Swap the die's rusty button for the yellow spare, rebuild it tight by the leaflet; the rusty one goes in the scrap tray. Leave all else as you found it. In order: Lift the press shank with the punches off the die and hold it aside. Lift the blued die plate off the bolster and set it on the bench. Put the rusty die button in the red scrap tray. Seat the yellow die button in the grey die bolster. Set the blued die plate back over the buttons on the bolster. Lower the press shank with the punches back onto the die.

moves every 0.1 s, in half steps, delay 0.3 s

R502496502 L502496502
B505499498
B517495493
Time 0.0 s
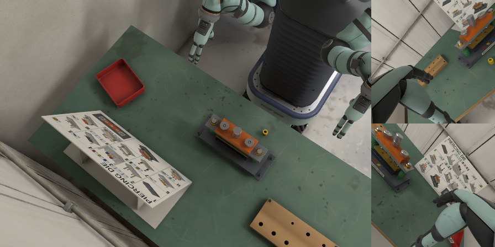C570 R499778412500600500444500417081t513490603i518589604m503590605e548792452 L599771347500600500556500583081t513510603i518411604m503410605e604783409

B530490488
B538488485
B537489485
B527492489
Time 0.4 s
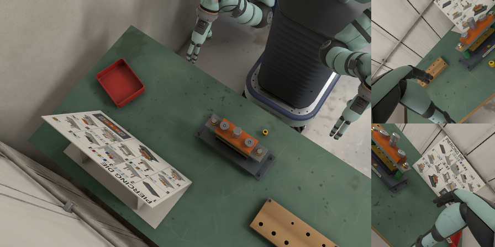C570 R495777411499600500443499418081t513490603i518589604m503590605e545792451 L594770345499600500557501582081t513510603i518411604m503410605e601783406

R511490509 B512496495
hold
hold
hold
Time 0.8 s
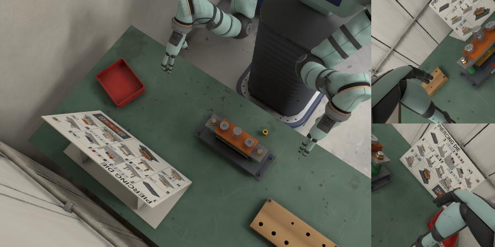C570 R477780404501600501440501420081t513490603i518589604m503590605e532792444 L574772335501600501560499580081t513510603i518411604m503410605e585783398

hold
hold
hold
hold
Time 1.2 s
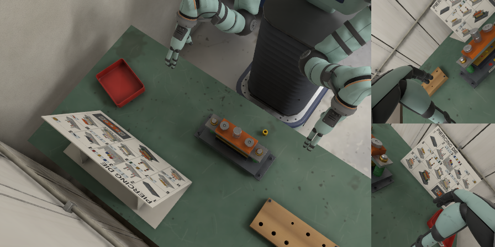C570 R481778407500600500440500420081t513490603i518589604m503590605e532792444 L577771337500600500560500580081t513510603i518411604m503410605e584783398

hold
hold
L482498504t500498501i500502501m500503500
L457498506498500500500t500492501i500508501m500508500e521520490
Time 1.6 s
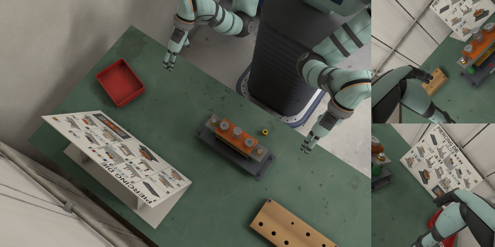C570 R480778406500600500440500420081t513490603i518589604m503590605e531792444 L576771336500600500560500580081t513510603i518411604m503410605e584783398

L437498511498500502500t500489501i500511501m500512500e536528479
L422498515498500504500t500488500i500512500m500512500e543526470
L408496518497500506500t500488500i500511500m500512500e546518456
L398498519497500506500i500506500e541504447
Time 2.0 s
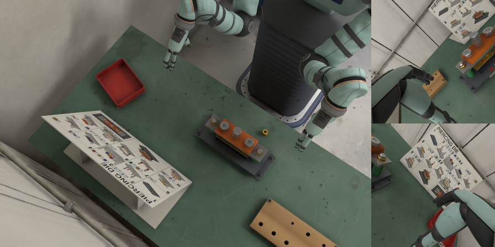C570 R480778406500600500440500420081t513490603i518589604m503590605e531792444 L570771337500600499560500580077t513506604i518416606m503415605e586785397

L394500519497502506500t500484500i500510500m500506500e526488452
L396498519496502506500t500497500i500501500m500502500e518474449
L404496518t500494500i500504500m500503500e517464441
L416498517497500506500t500502500i500501500e513456443
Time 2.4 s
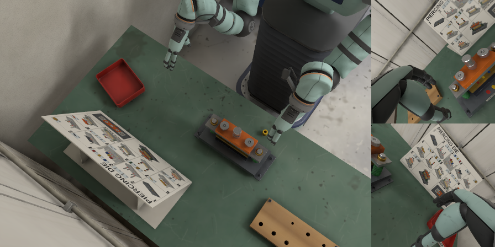C570 R480778406500600500440500420081t513490603i518589604m503590605e531792444 L549771341499600497560503580052t513493605i518428605m504429605e594788389

L437498513e508460457
L459496509t500502500e505466470
L479494506e504482482
Le505494492
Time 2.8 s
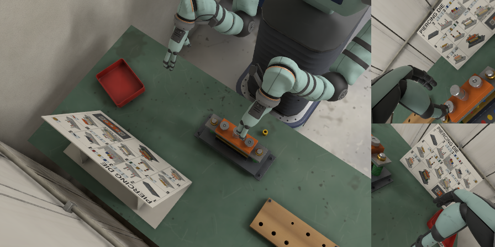C570 R480778406500600500440500420081t513490603i518589604m503590605e531792444 L528771344497600494560506580043t513487605i518432606m504432605e597780378

hold
L502496500500500502500
hold
hold
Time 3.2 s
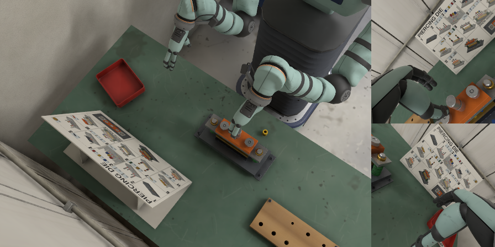C570 R480778406500600500440500420081t513490603i518589604m503590605e532792444 L524771344496600494560507580044t513489605i518433605m504432605e597776374

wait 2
L502494504
L504494504
hold
L502496502
hold
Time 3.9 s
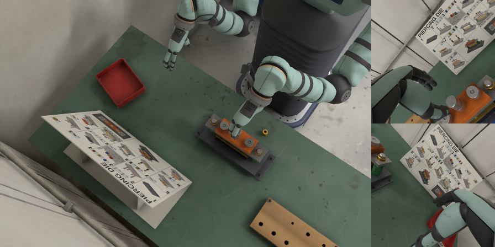C570 R480778406500600500440500420081t513490603i518589604m503590605e532792444 L524771344495600494560507580044t513489605i518433605m504432605e597776374

hold
L502512502t500499500i500501500e513502491
L502530502t500492499i500506499m500503499e521510490
L502540500t500498500i500502500m500502500
L502544500t500492499i500505499m500503499
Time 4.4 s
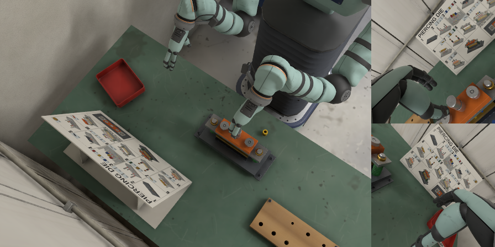C570 R480778406500600500440500420081t513490603i518589604m503590605e532792444 L524771345495600494560507580044t513489605i518433606m504432605e597776374

L500538500t500502500i500498500m500501500
L500530500
L502524502
L504522502
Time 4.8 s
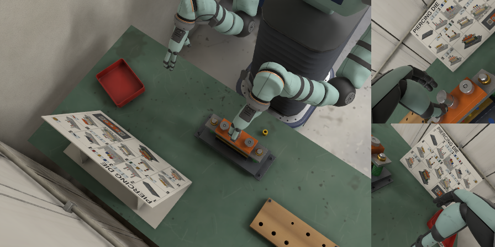C570 R480778406500600500440500420081t513490603i518589604m503590605e532792444 L524781344496600494560507580035t513483604i518437605m504434605e601779374

L502512502
hold
hold
Lt500498500i500502500m500502500
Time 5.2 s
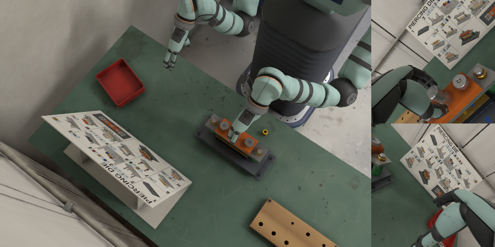C570 R480778406500600500440500420081t513490603i518589604m503590605e532792444 L524787344496600494560507580039t513486604i518435605m504435605e604782374

Lt500495500i500505500m500504500
hold
Lt500496500i500504500m500504500
Lt500496500i500504500m500504500
Li500504500m500504500
Lt500497500i500504500m500504500
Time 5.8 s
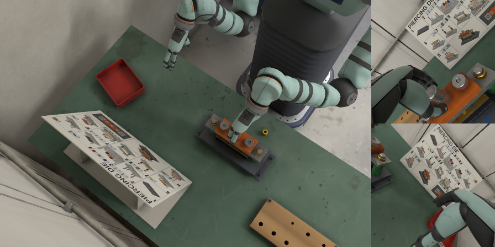C570 R480778406500600500440500420081t513490603i518589604m503590605e532792444 L524787344495600494560507580032t513483604i518438605m504438605e604782374

Lt500497500i500504500m500504500
Lt500496500i500504500m500504500
Li500499500m500504500
Lt500501500m500504500
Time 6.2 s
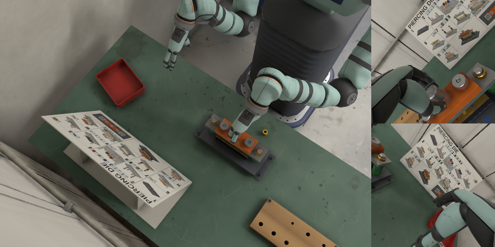C570 R480778406500600500440500420081t513490603i518589604m503590605e532792444 L524787344495600494560507580024t513479604i518443605m504442605e604782374

Lm500504501
Lt500495499i500503500m500501500
Lt501486496i500509498m500503498
hold
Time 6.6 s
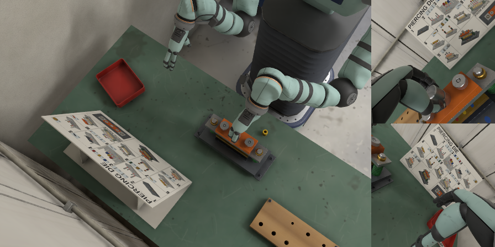C570 R480778406500600500440500420081t513490603i518589604m503590605e532792444 L524787344495600494560507580021t513478605i518443605m504446605e604782374

Lt501486496i500508497m500503498
Lt501485495i499510497m500504498
Lt502482494i499511496m500505498
hold
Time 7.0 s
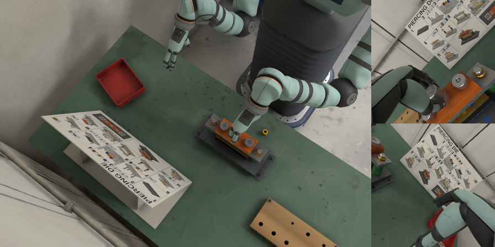C570 R480778406500600500440500420081t513490603i518589604m503590605e532792444 L524787344495600494560507580017t513476604i518445605m503448604e604782374

Lt502480493i499513496m500506498
Lt502478492i499514495
hold
L502492502t503475490i499516494m501507497
L502490500
L502488500i500517494
L502484502
L502482502
L502480504
L504476504
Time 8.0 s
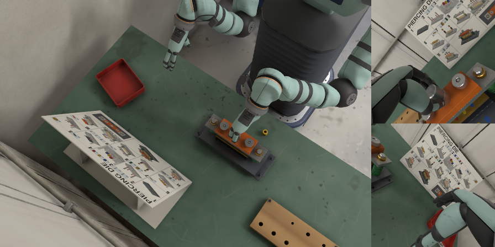C570 R480778406500600500440500420081t513490603i518589604m503590605e532792444 L524787344496600495560507580015t513475604i518445605m503449605e604782374

L504474504
hold
Lt502474489
hold
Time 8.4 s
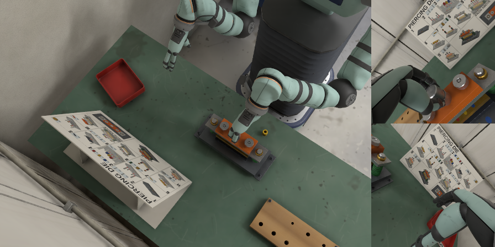C570 R480779406500600500440500420081t513490603i518589604m503590605e532792444 L524786344496600495560507580016t513475604i519445605m504449605e603782374

hold
hold
Rt500502501i500498501m500497500 L502470504
Rt500508501i500492501m500492500 L503460506
Rt500508502i500493502m500498500 L503456506
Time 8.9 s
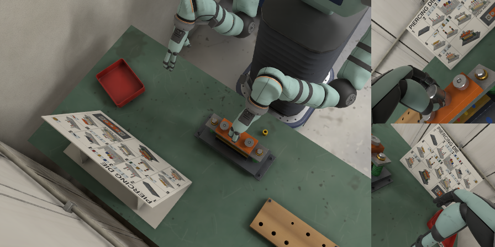C570 R480778406500600500440500420081t513490603i518589604m503590605e532792444 L524786344495600494560507580016t513475604i519445605m504449605e603782374

Rt501527503i499483503m500490500 L504456504
Rt500504500i500498500m500497500 L504442504
R504496502i500500499m500495500 L504438504
R513496489e487506511 L506436503
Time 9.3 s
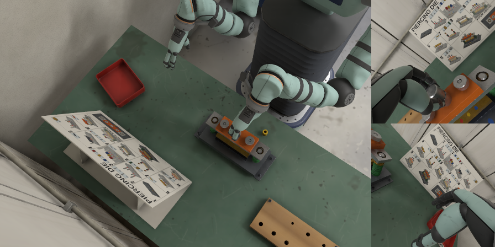C570 R480778406500600500440500420074t513497605i518582606m503585605e532792444 L524781344495600494560507580016t513475604i519445605m504449605e602780374

R524496474t500498499i500502499m500498500e483510517 L512434499e498466478
R536498455t501525499i500485501m500490500e476510518 L527438486e517464463
R545500440t500499500i500499500m500499500e470506518 L545448472e527478466
R554500426e461498515 L564464457500500500500e541496471
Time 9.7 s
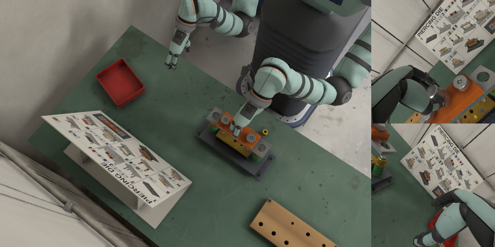C570 R481778403500600500440500420066t513501605i518580606m503580605e531792445 L524771344495600494560507580016t513475604i519445605m503449605e598776374

R561500421e451490510 L577478446e555506473
R563500419i500503499e446478501 L585484441
R561500419m500501500e444466493 L587482441
R559500419e447452485 L585482441
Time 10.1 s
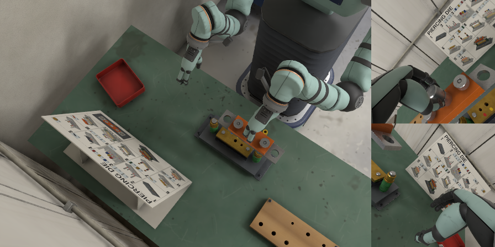C570 R491779388500600501439501421061t513504605i518577606m503577605e526793447 L535765336495600494560508579016t513475604i519445605m503449605e604772367

R559500421e452442476 L585484441
R559500421e461432469 L585484443
R557504421e473426464 L583484443
R554518426496498500500e485428465 L575480448
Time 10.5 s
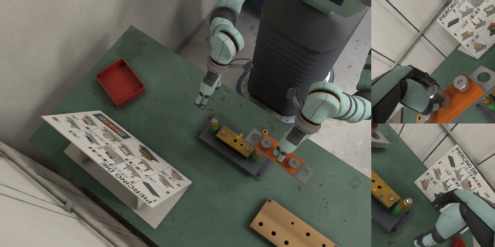C570 R504781369499600502439501421066t513500605i518578605m503578605e516786445 L554765321495600494560508579016t513475604i519445605m503449605e618774362

R552534436e505444468 L566482457
R540544455e520474476 L549482470498500500500
R530550472e525496484 L534480483
R519546486 L516480495
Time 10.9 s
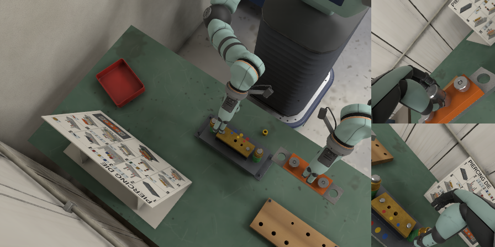C570 R517785351499600502440501420066t513500605i518578605m503578605e511771437 L571765308495600494560508579016t512475604i519445605m503448605e630774359

R510532495
R508514503 L499482508
R503500506
hold
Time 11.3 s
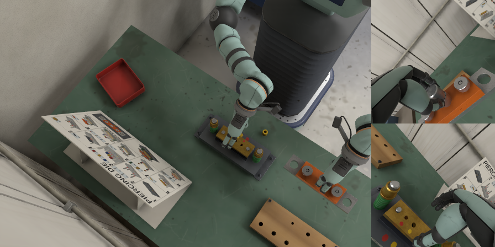C570 R523797344499600501440500420066t513500605i518578605m503578605e515768434 L578765303495600494561508579016t512475604i519445605m503449605e635774358

hold
hold
hold
R499492508 L499480508
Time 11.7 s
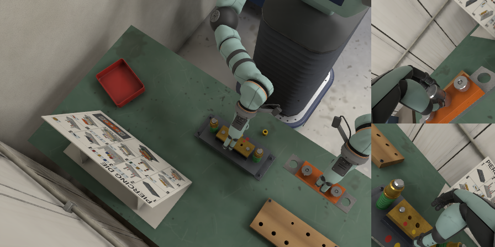C570 R523798344500600500440500420066t513500605i518578605m503578605e516769434 L577765303495600494560508579016t512475604i519445605m503449605e635774358

R501490512 L499480512
R501490512 L499480512
R501492510
hold
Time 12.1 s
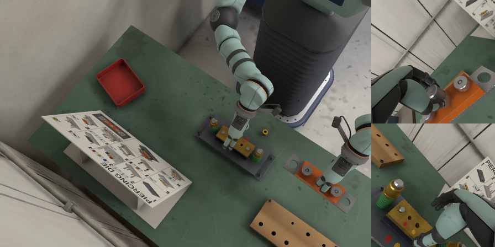C570 R523798344500600500440500420066t513500605i518578605m503578605e516769434 L577765303495600494560508579016t512475604i519445605m503448605e635774358

hold
hold
hold
hold
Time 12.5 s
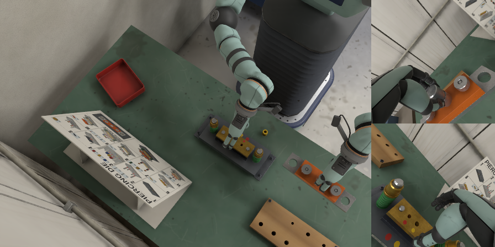C570 R523798344500600500440500420066t513500605i518578605m503578605e516770434 L577765304495600494560508579016t512475604i519445605m503449605e635774358

hold
hold
hold
hold
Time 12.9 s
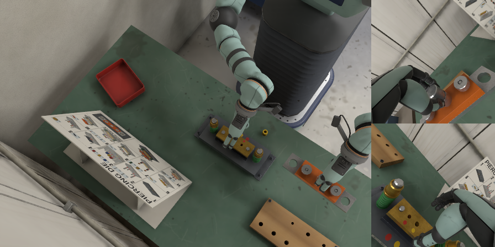C570 R523798344500600500440500420066t513500605i518578605m503578605e516770434 L577765303495600494560508579016t512475604i519445605m503449605e635774358

R501512508
R501532508
R499542508498502500500
R499544506
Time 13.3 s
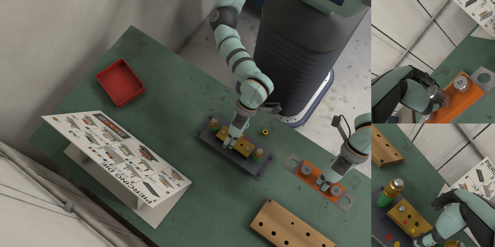C570 R523798344500600500440500420066t513500605i518578605m503578605e516770434 L577765303495600494560508579016t512475604i519445605m503449605e635774358

R499538506
R499530506
R499526508
R499522508
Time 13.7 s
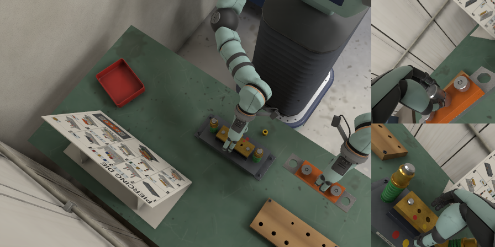C570 R523808344500600500439500421066t513500605i518578605m503578605e517773436 L577765303495600494560508579016t512475604i519445605m503449605e635774358

R501510506
hold
hold
Rt500501500i500497500m500497500
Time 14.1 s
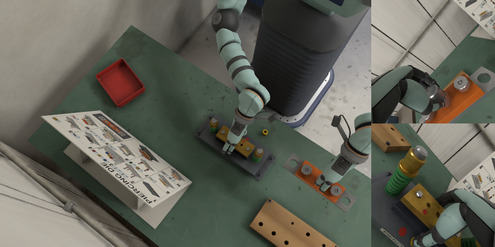C570 R523815344500600500439500421066t513500605i518578605m503578605e517776437 L577765303495600494560508579016t512475604i519445605m503449605e635774358

Rt500503500i500495500m500495500
Ri500495500
Rt500503500i500495500m500495500
Rt500503500i500495500m500495500
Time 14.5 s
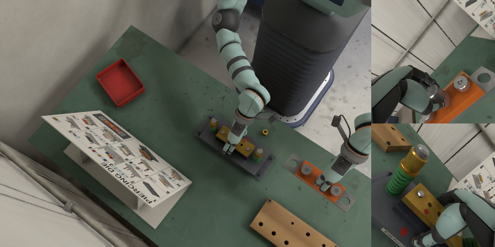C570 R523815344500600500439500421064t513500605i518577605m503577605e518776437 L577765303495600494560508579016t512475604i519445605m503449605e635774358

Rt500503500i500495500m500495500
Rt500503500i500499500m500500499
Rt500503500m500501500 L501480508
Rt500503500i500501500m500501500 L501480508500500500500
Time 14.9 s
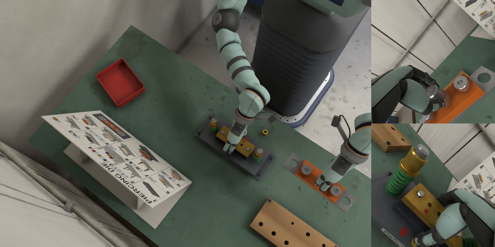C570 R523815344500600500439500421055t513504605i518572605m504572605e518776437 L577765303495600494560508579016t512475604i519445605m503449605e635774358

Rt500503500
Rt500503500
Rt500499500
Rt500513499i500490500m500495500
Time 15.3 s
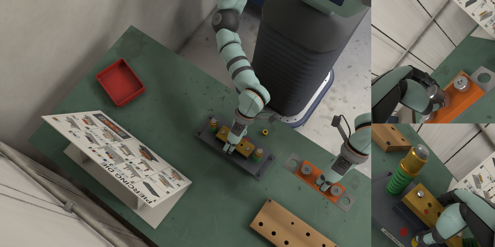C570 R523815344500600500439500421053t513507605i518572605m504573605e518776437 L577765304495600494560508579016t512475604i519445605m503449605e635774358

Rt502529494i500480497m500489498
Rt503540488i499473495m500485497
hold
Rt503541486i499472493m500484496
R499494506500500500500
Ri500471493
Rt504540486
R499490508
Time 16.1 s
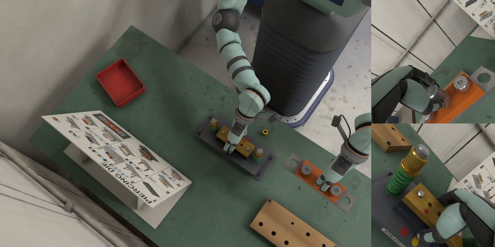C570 R524815344500600500439500421048t513510605i517570605m503571605e518776437 L577765304495600494560508579016t512475604i519445605m503449605e635774358

R499486508
R499480506
R499474506
R501466508
R501462508
R501456508
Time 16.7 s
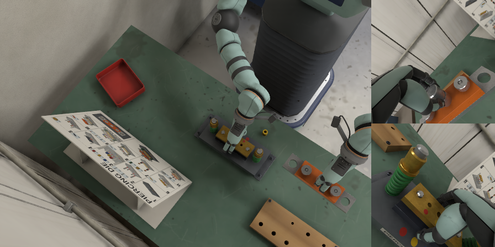C570 R523815344500600500439500421048t513510605i518570605m503570605e517776437 L577765303495600494560508579016t512475604i519445605m503448605e635774358

R501458506e497480490
R501462506e497480490
R501466508e501484492
R501466508e503486492
